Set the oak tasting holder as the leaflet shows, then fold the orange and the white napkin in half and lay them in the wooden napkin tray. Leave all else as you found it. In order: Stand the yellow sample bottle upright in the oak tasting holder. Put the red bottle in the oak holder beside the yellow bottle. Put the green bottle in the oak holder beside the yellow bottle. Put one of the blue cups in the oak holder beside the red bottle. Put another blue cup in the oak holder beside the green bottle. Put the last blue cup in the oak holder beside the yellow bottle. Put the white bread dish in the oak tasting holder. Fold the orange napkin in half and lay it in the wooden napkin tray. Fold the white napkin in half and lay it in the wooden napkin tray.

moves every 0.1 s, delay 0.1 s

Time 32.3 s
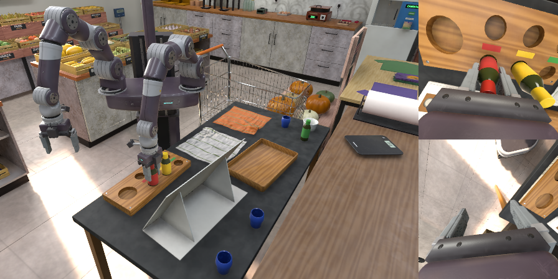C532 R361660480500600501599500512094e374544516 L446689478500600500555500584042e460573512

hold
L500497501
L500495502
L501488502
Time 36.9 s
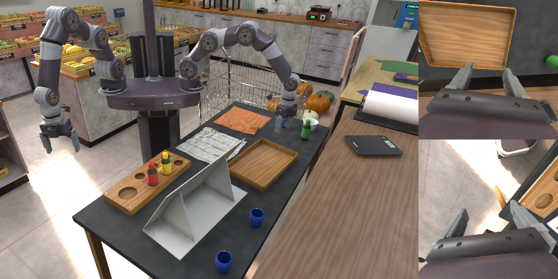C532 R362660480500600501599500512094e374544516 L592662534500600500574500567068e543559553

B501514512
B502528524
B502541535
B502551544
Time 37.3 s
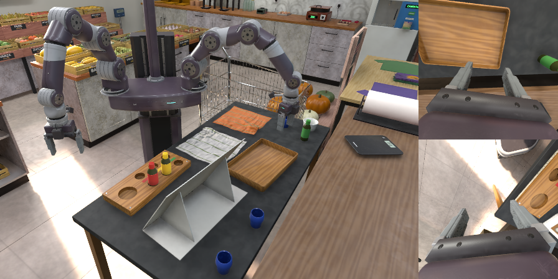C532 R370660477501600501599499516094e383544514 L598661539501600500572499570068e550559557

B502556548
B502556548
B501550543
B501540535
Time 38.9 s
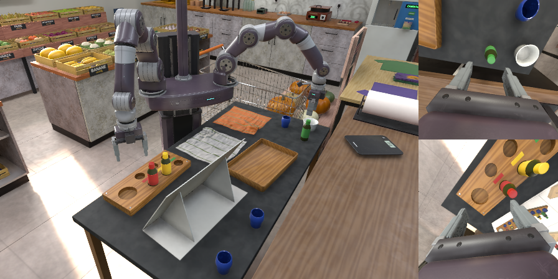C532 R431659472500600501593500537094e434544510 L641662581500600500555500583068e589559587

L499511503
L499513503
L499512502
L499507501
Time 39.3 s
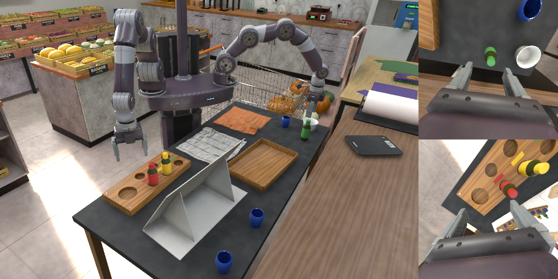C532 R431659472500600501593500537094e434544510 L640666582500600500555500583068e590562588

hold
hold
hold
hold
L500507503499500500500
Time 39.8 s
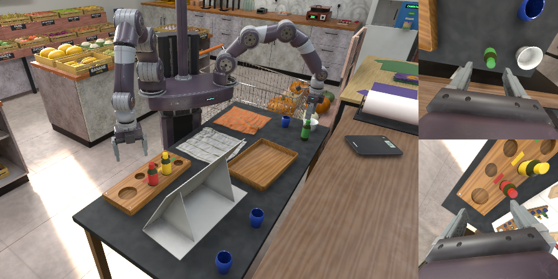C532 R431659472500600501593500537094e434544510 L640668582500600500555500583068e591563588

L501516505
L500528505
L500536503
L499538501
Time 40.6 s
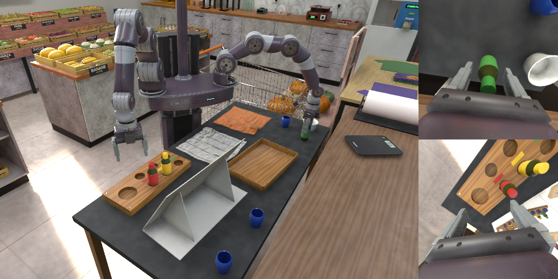C532 R431659472500600501593500537094e434544510 L641691583500600500555501583068e598579588

hold
L498499501
L498499501500500500460
L499499500500500500460
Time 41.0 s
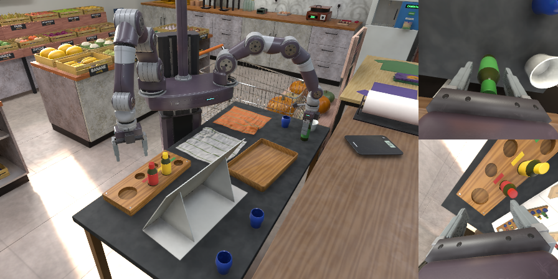C532 R431659472500600501593500537094e434544510 L641693583500600500555500583068e598581588

L500499500500500500460
L499499501500500500460
L499499501500500500490
L499499501500500499490
L499499501500500499490
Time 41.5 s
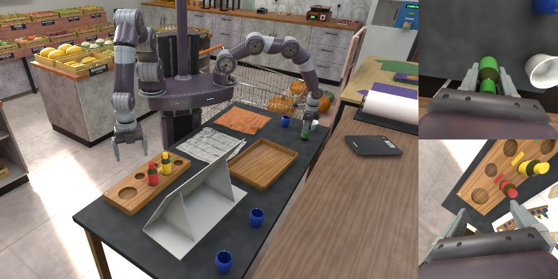C532 R431660472500600501593500537094e434544510 L641693583500600500555501583042e598581588

hold
hold
hold
hold
hold
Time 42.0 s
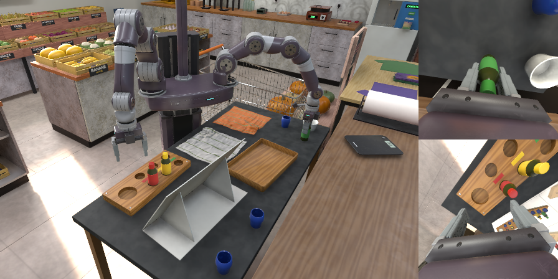C532 R431660472500600501593500537094e434544510 L641693583500600499555500583042e598581588

Re500500499 Le496504500
Re500500498 Le493507500
Re500500498 Le492507500
L499495501
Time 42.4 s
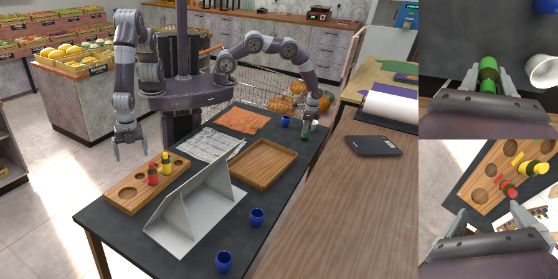C532 R431660472500600501593500537094e434544510 L641693583500600499555501583042e597582588

L499486500
L495476498
L485466494
L472466490
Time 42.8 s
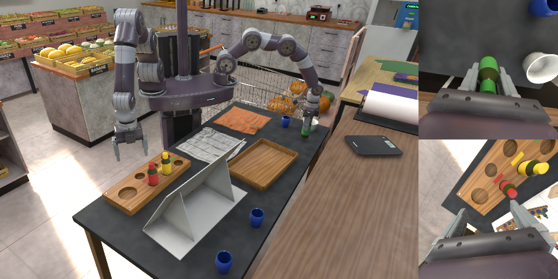C532 R431659472500600501593500537094e434544510 L640686583501600500555500583042e594579588

L459479484
L451492480
L448497480
L448498480
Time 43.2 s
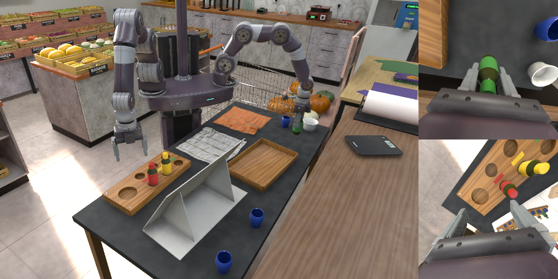C532 R431660472500600501593500537094e434544510 L622679575501600500555499583042e584565584

L448498480
L448498480
L447499480
L448499480
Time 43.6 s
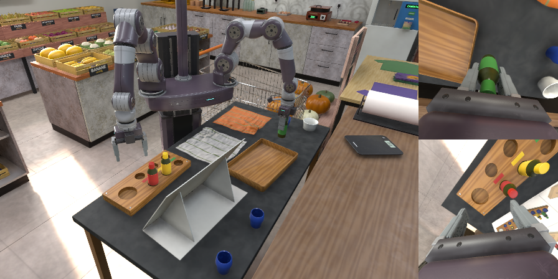C532 R431659472500600501593500537094e434544510 L600678566501600500555500583042e574559578

L448499480
Re500500499 L448499480e471495484
L448499480500500501500e470497484
L449498480e470497483
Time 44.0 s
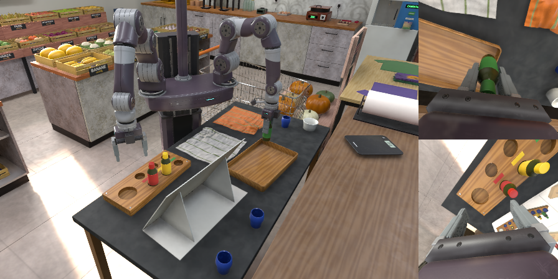C532 R431660472500600501593500537094e434544509 L578679557501600500555500583042e563555571

L449498480e470497482
L449499480e469498482
L449499480e467499483
L449499480
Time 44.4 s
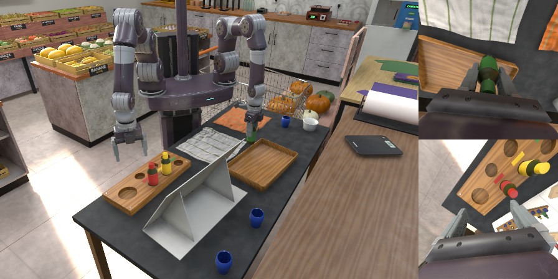C532 R431660472500600501593500537094e434544509 L557678548501600500555500583042e549554563

L449499480
L449498480
L449498479e462501489
L449499479500500500500e463503493
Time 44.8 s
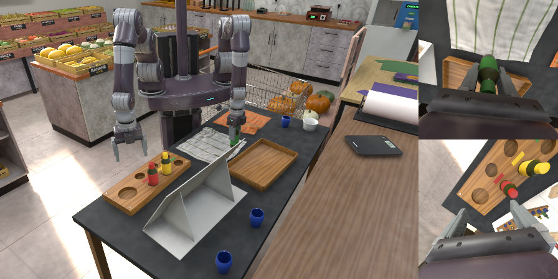C532 R431660472500600501593500537094e434544509 L535678540501600500555500583042e534553555

L449499479e464503495
L449498480
L449499480
L449499479
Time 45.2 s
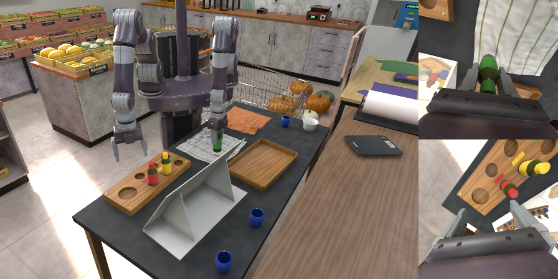C532 R430660472500600501593500537094e434544510 L513678530501600500555500583042e518555552

L449499479
L449499480
L449499480
L450499480
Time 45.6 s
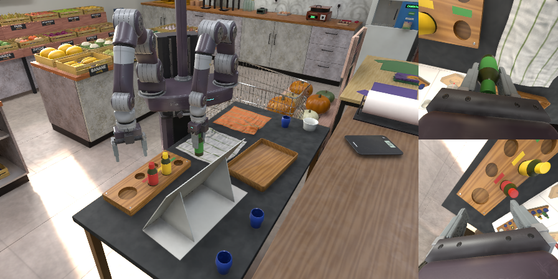C532 R430660472500600501593500537094e434544510 L491678521501600500555500583042e505558550

L452499480
L459502483
L474508490
L488511496
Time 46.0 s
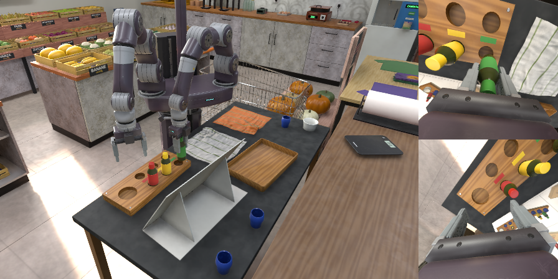C532 R430660472500600501593500537094e434544510 L472679514501600500555500583042e494564547

L497507499
L500501501
hold
hold
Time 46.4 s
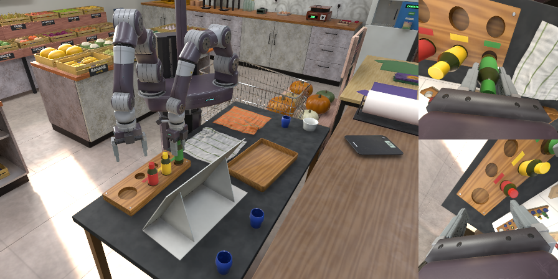C532 R431660472500600501593500537094e434544510 L470682513500600500555500583042e492567545

hold
hold
L502499501
hold
hold
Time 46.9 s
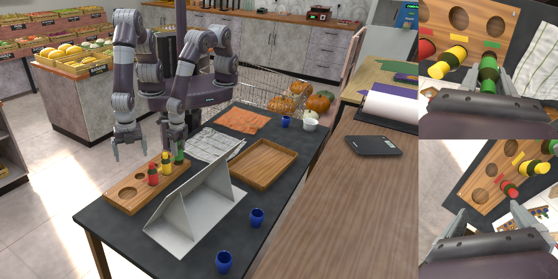C532 R430660472500600501593500537094e434544510 L470682513500600500555500583042e492567545

hold
L499499503
L499501504
L500505503
L500508502
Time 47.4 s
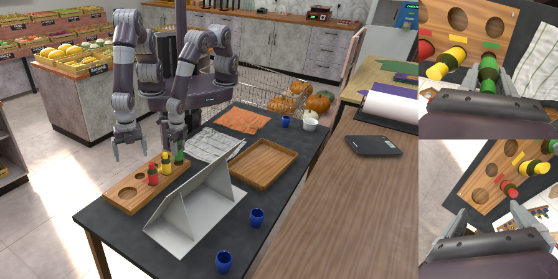C532 R430660472500600501593500537094e434544510 L470683514500600500555500583042e492567545

L500510501
L501510501
L501511501
L501509501
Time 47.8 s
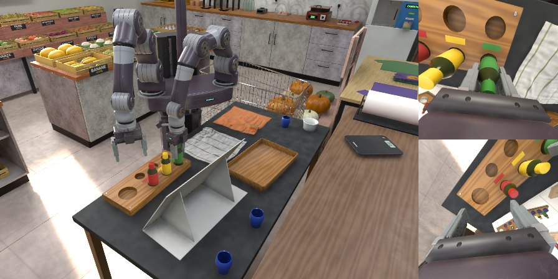C532 R430660472500600501593500537094e434544510 L470688514500600500555500583042e491571544

hold
hold
hold
hold
R499499508
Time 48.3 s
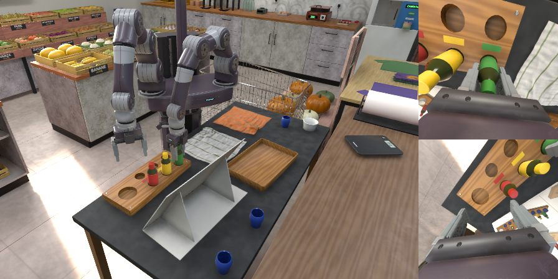C532 R431660472500600501593500537094e434544510 L470689514500600500555500583042e491572543

R498499517500500500491 L501501501500500500514
R496500527 L501500501
R495500535499500500490
R494500538
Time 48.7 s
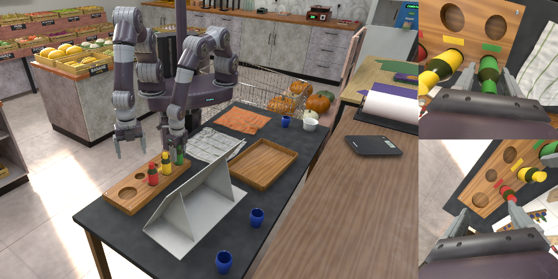C532 R429660478500600501593500537085e433542513 L470690514500600500555500583056e491573543

R494500537 L501496502
R496500529 L501488501
R498500519 L500478500
R499500510 L500466500
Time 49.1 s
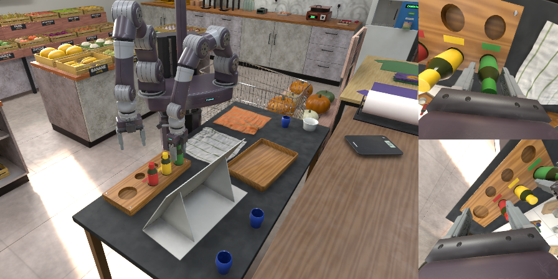C532 R427660493500600500593500537076e431538519 L470687514500600500555500583056e491571544

L502457502
L508453504
L517456508
L532472514
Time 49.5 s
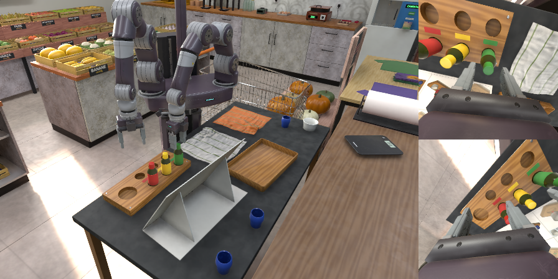C532 R427661495500600500593500537076e431538520 L471670514499600499555501583056e496558550

L545489518
L550497520
L551499521
L551499521
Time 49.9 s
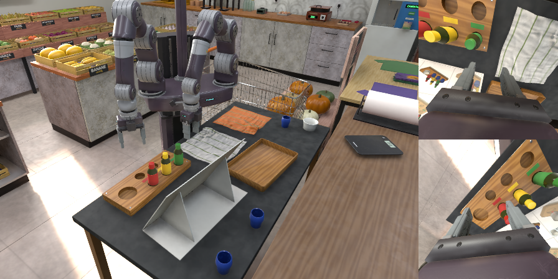C532 R427661495500600500593500537076e431538520 L488663520499600499555501583056e506549556

L551499521500500499507
L551499521
L551499521
L551499521e525493505
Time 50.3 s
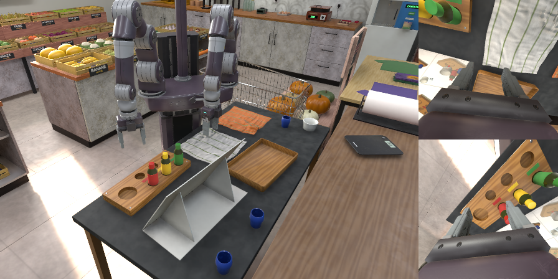C532 R427661495500600500593500537076e431538520 L510663529499600499555501583063e518544561

Re501500501 L551499521501500499507e525491500
L551500521
L551500521
Re500499501 L551499520e529496505
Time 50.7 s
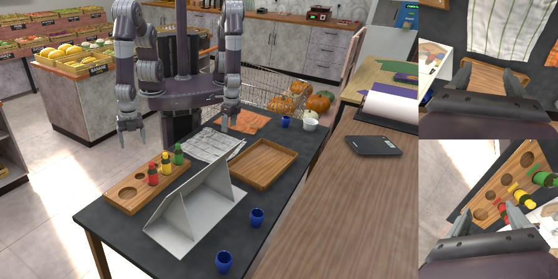C532 R427661495500600500593500537076e431538520 L531663537499600500555501583070e529541563

L551499521e529498505
L551500521e528499509
L550500520e527501511
L548499520
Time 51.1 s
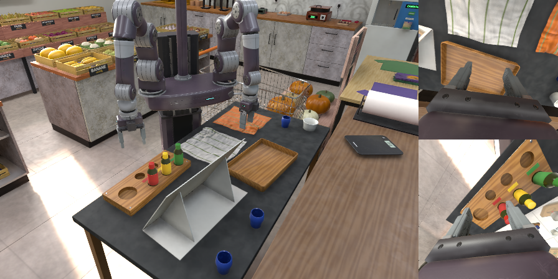C532 R427661495500600500593500537076e431538520 L553662545499600499555501583070e542540567

L545499519
L535500515
L524500510
L513499505
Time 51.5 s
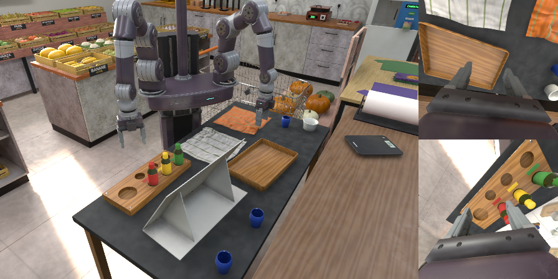C532 R427660495500600500593500537076e431538520 L572662552499600500555501583070e552541571

hold
L500499502500499500500
hold
L500500501
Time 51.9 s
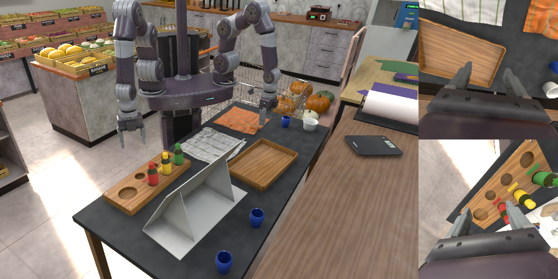C532 R427661495500600500593500537076e431538520 L575662553500600500555500584070e553541572

hold
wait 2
R499499501
hold
R500499501
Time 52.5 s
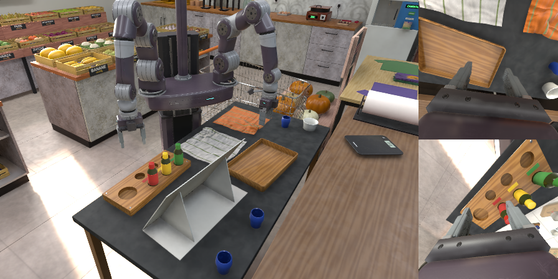C532 R427660495500600500593500537076e431538520 L575662553500600500555500584070e554542571

L500500500
R500499501
B501500503
B502499512
B504498525
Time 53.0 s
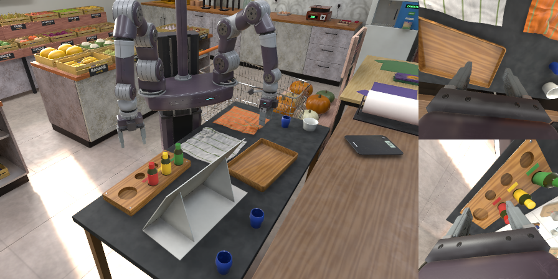C532 R427660495500600500593500537076e431538520 L575662553500600500554500584070e554542571

B507497539
B510496550
B512496560
B513495567
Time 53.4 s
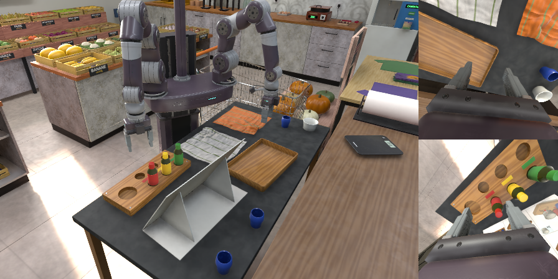C532 R438660487500600500588500547076e439538513 L579662561500600500545500589070e556542577

B514495573
B514495575
B514495575
B514495573
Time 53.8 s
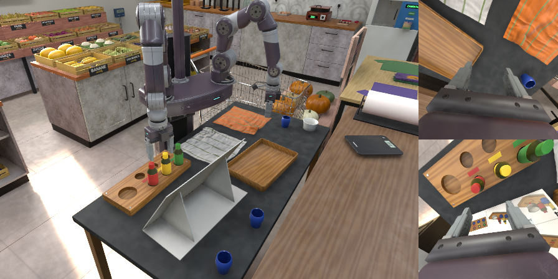C532 R461660475500600500576500564076e457538500 L583662577500600500525500597070e557542588

L499499501 B513495567
B511495560
B509496551
B507497539
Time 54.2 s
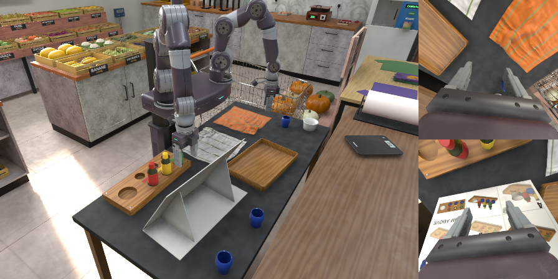C532 R486660468500600500562500579076e477538492 L584662593500600500505500600070e557542598

B505498526
B503499513
hold
hold
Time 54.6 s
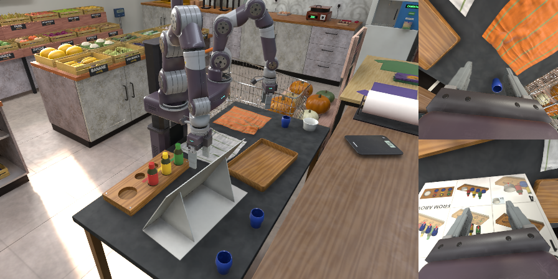C532 R496660467500600500555500584076e485538490 L584662600500600500496500600070e556542603

hold
hold
hold
R500490501
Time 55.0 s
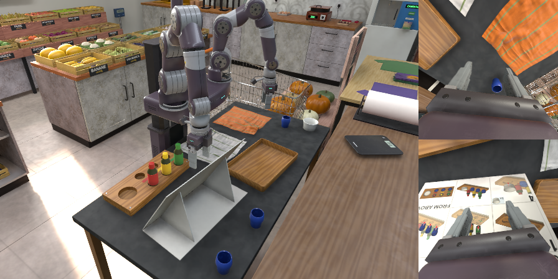C532 R496660467500600500555500584076e485538490 L584662600500600500496500600070e556542603

R499478501
R499464501
R501455501
R508450500
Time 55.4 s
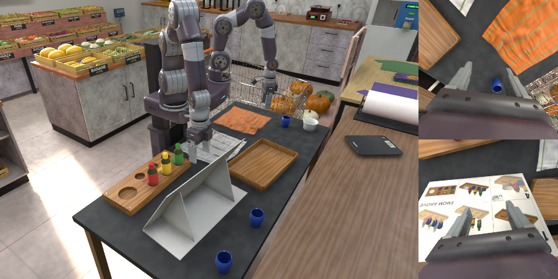C532 R496652467500600500555500584076e482533497 L584662600500600500496500600070e556542603

R517451498
R531461495
R543474493
R550489490
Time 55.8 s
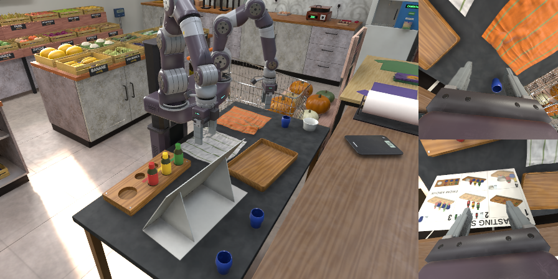C532 R504632466500600499555501584076e478526509 L584662600500600500496500600070e556542603

R552501488
R549512483
R544519478
R538526473
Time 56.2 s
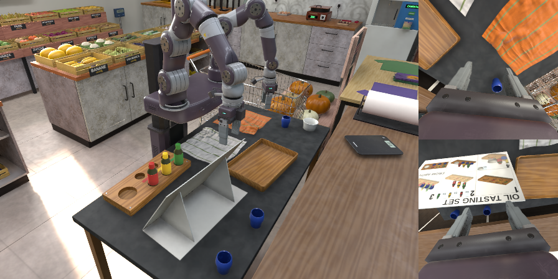C532 R525631460499600500555501584076e490531502 L584662600500600500496500600070e556542603

R532531470
R527535468
R523537467
R520539467
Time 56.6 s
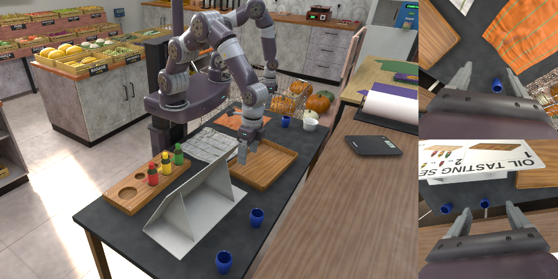C532 R540644448499600501555500584076e503543488 L584662600500600500496500600070e556542603

R518541469
R515545474
R512548480
R507550487
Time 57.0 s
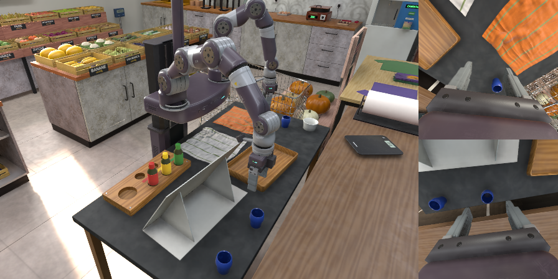C532 R548661435499600501555500584076e512561476 L584662600500600500496500600070e556541603

R503548493
R500538498
R499525500
R499513501
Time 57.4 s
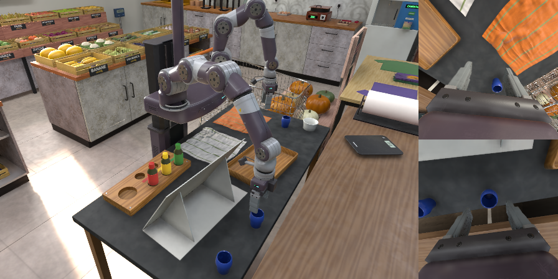C532 R550681431499600501555500584076e516577470 L584662600500600500496500600070e556541603

hold
hold
hold
R500507502
